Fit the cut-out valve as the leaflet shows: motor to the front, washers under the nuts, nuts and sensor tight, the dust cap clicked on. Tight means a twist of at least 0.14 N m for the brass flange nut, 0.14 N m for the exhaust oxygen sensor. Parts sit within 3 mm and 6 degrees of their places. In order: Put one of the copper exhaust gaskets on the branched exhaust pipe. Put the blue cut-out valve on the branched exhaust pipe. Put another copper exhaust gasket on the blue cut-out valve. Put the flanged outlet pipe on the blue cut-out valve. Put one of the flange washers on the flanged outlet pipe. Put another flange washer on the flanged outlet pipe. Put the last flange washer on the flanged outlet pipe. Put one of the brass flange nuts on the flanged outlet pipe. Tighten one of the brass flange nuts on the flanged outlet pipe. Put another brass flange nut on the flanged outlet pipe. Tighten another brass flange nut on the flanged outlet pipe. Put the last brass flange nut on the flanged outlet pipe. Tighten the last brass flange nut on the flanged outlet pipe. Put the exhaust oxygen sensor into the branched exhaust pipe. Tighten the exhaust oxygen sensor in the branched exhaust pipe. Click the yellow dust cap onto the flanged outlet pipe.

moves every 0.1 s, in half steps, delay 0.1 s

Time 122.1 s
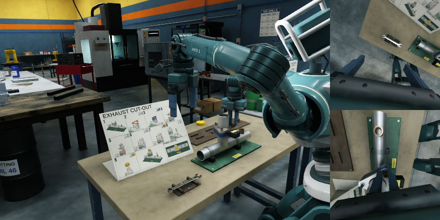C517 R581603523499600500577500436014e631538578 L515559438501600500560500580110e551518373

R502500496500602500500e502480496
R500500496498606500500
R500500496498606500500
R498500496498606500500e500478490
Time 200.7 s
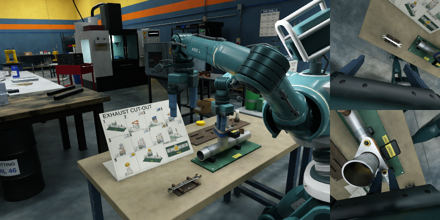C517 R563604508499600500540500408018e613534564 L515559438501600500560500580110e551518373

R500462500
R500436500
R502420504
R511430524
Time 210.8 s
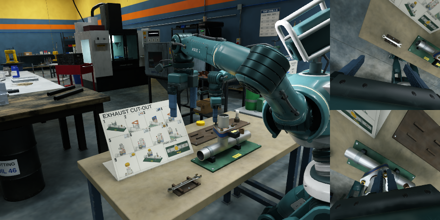C517 R560600529500600500511500599013e621543574 L515559438501600500560500580110e551518373

R500510500
R500512500
R500510500
R500506500
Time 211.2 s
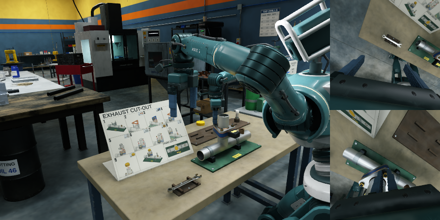C517 R560603529500600500511500599013e620545574 L515559438501600500560500580110e551518373

hold
hold
R502502502500544500500
R502502504502588500500e502486498
R502502504502606500500
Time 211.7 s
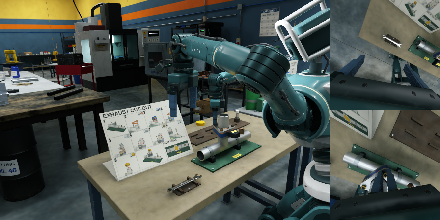C517 R560603529500600500532500595013e620545574 L515559438501600500560500580110e551518373

R502502504502606500500
R504502502500606500500
R504502502500606500500e504484498
R504502502500606500500
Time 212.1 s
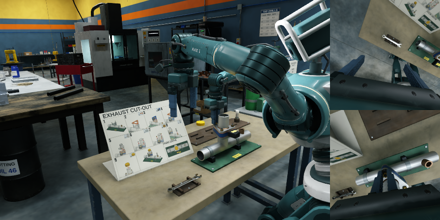C517 R560603530500600500590500544013e621542574 L515559438501600500560500580110e551518373

R504502500502598500500
R502502500502562500500
R500502500500516500505
R498502500500460500500
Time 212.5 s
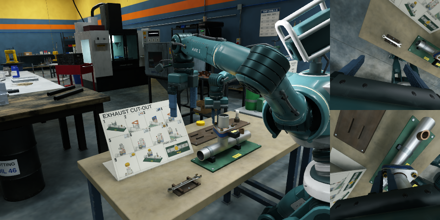C517 R561603530500600500599500490013e622539573 L515559438501600500560500580110e551518373

R496502500500416500500
R496500500498396500500e496510500
R496500498498394500500
R496498498500394500500
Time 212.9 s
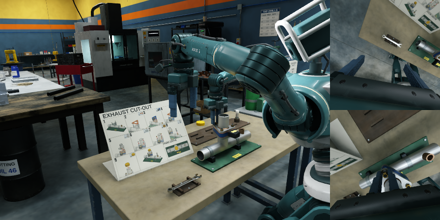C517 R560603530500600500588500547018e621541574 L515559438501600500560500580110e551518373

R496500496500394500500
R498500496500394500500
R498500496500402500500
R500500498500438498500
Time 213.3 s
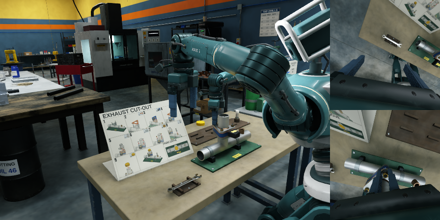C517 R560603529500600500530500595018e621544574 L515559438501600500560500580110e551518373

R500500500500484500493
R502500502500540500500e504486500
R502500504500582500500
R502500504500602500500
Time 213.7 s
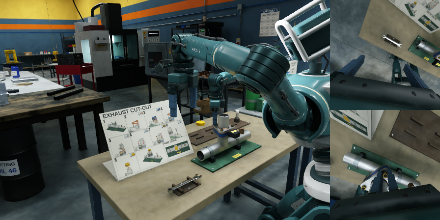C517 R560603529500600500524500597014e620544574 L515559438501600500560500580110e551518373

R502500504502608500500
R504500502502608500500
R504500502500606500500e504484498
R504500502500606500500
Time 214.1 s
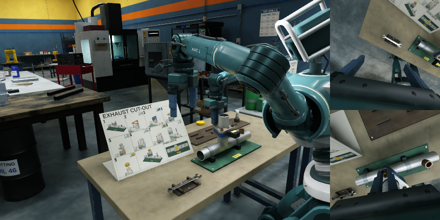C517 R560603530500600500590500544014e621542574 L515559438501600500560500580110e551518373

R504500500502598500500
R502500500502562500500
R500500500500516500510
R498500500500460500504
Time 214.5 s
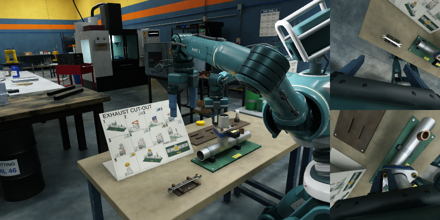C517 R561603530501600500599499489014e622539573 L515559438501600500560500580110e551518373

R496500500500418500500
R496500498498398500500e496510500
R496500498498394500500
R496500498500394500500
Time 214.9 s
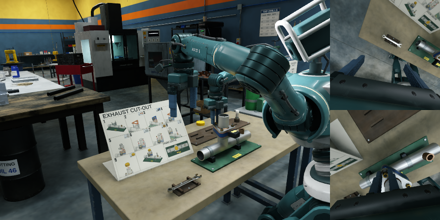C517 R560603530500600500593500538018e621541574 L515559438501600500560500580110e551518373

R498500498500394500500
R498500496500394500500
R498500496498402500500
R500500498500438498500
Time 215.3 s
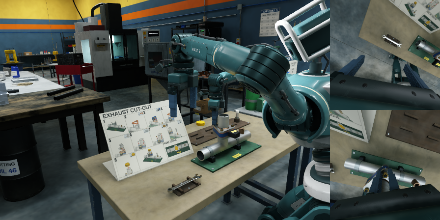C517 R560603529500600500530500595018e621544574 L515559438501600500560500580110e551518373

R500500500500484500492
R500500500500540500500e500490498
R502500504500582500500
R502500504502602500500
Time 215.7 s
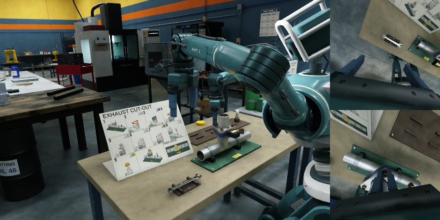C517 R560603529500600500533500595013e620545574 L515559438501600500561500580110e551518373

R502500504502606500500
R504500504502606500500e504482498
R504500502500606500500
R504500502502606500500
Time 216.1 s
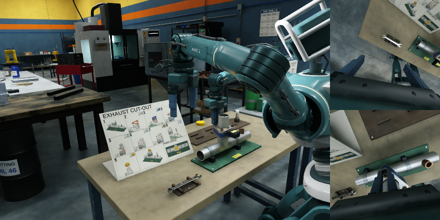C517 R560603530500600500585500553013e621542574 L515559438501600500560500580110e551518373

R504500500502600500500
R502500500500564500500
R500500500500516500505
R498500500500460500500e498498498
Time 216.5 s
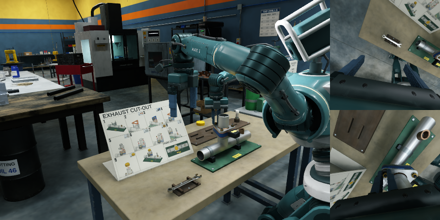C517 R561603530501600500599499490013e622540573 L515559438501600500560500580110e551518373

R496500500500416500500
R496500500500396500500
R496500498498394500500
R496500498498394500500
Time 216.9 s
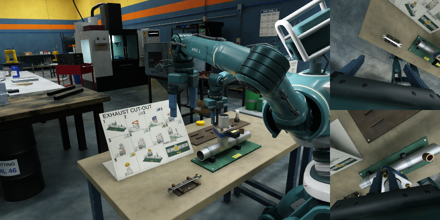C517 R560603530500600501588499547018e621541574 L515559438501600500560500580110e551518373

R498500498500394500500
R498500496500394500500e496506498
R500500496500402498500
R500500498500438500500
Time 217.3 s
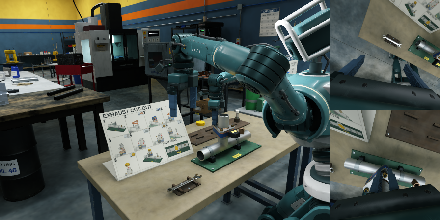C517 R560603530500600500538500592018e621544574 L515559438501600500560500580110e551518373

R500500498500484500493
R500500500500540500500
R500500504500584500500
R502500504500602500500
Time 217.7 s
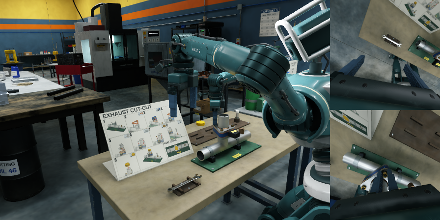C517 R560603529500600500532500595014e620545574 L515559438501600500560500580110e551518373

R502500504502606500500e504482498
R502500504502606500500
R502500504502606500500
R504500502502606500500
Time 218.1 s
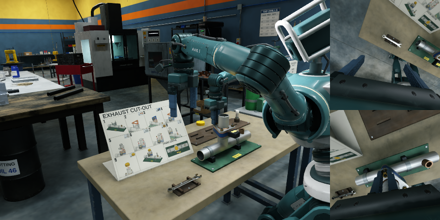C517 R560603530501600500590500544014e621542574 L515559438501600500560500580110e551518373

R504500502502600500500
R502500502502562500500
R500500500500522500500e502488498
R500500500500504500500
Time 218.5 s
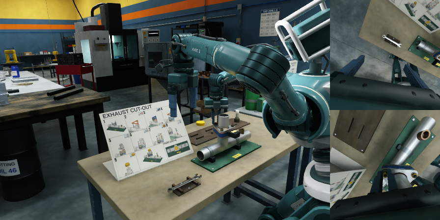C517 R561603530501600500599499489014e622540573 L515559438501600500560500580110e551518373

hold
hold
R498500500500456500510
R496500500500412500504
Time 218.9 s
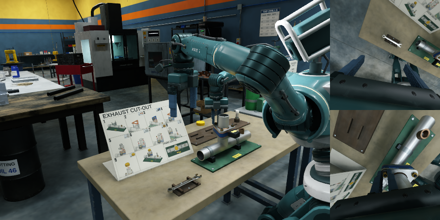C517 R561603530501600500599499488014e622539573 L515559438501600500560500580110e551518373

R496500500500394500500
R496500500500394500500
R496500498498394500500
R498500496498394498500
